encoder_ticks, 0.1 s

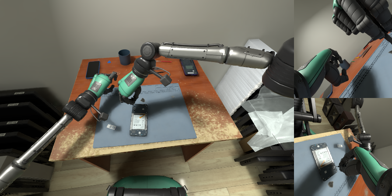R joints 94 21 -99 87 114 -60 -68, 448 60 840, 13 -2 -99, -54 84 -9, 0, tips 12 38 124, 21 48 122, 4 55 123, -9 33 67, -19 34 62. L joints 8 39 -22 107 2 -2 26, 569 159 826, 73 -26 -63, -52 38 -76, 10, tips 17 -29 107, 18 -65 108, 6 -43 74, -10 -40 66, -21 -40 60. Torso joints 217. Base. Head 0 44. Camera 148 0 1257, 60 0 -80, 0 -100 0
3123,2288,926,3038,3341,1371,1275,0,12,38,124,21,48,122,4,55,123,-9,33,67,-19,34,62,2144,2497,1799,3263,2068,2020,2342,10,17,-29,107,18,-65,108,6,-43,74,-10,-40,66,-21,-40,60,217,0,0,2048,2050,2548

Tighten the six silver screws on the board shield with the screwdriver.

3123,2291,925,3042,3339,1377,1289,0,11,46,122,20,47,122,5,49,120,-9,33,67,-18,34,63,2145,2497,1799,3263,2068,2020,2342,10,17,-28,107,18,-65,108,6,-43,74,-10,-40,65,-21,-40,60,216,0,0,2048,2050,2547
